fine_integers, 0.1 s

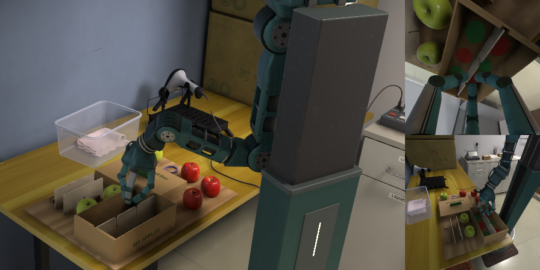R 234 305 858, -7 24 -97, -96 -28 0, 14, tips 0 -18 152, 12 7 152, -12 7 152. Base. Camera -961 928 1714, 74 -52 -44, -54 -84 9
23432,30497,85751,-23810,17877,2972,1430,0,-1800,15178,1224,707,15153,-1232,711,15168,0,0,0

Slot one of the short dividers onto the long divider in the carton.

25474,31381,86753,-22816,19354,2470,2374,0,-2058,15226,1746,1004,15234,-1754,1008,15249,-1,0,2
